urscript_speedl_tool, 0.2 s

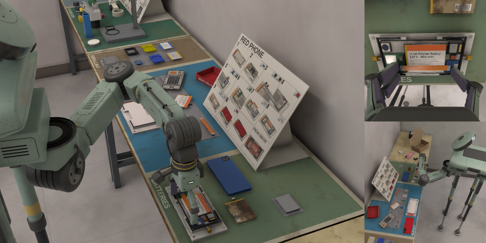R -14 862 875, 0 100 0, 34 0 -94, 112. Base. Camera 889, -2 56 83, 100 3 0

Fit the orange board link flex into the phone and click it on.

speedl(in_tool([0.007, 0.001, -0.055, 0.00, 0.00, -0.04]), a=5)
rq_move(58)
set_base([0.000, 0.000, 0.00])
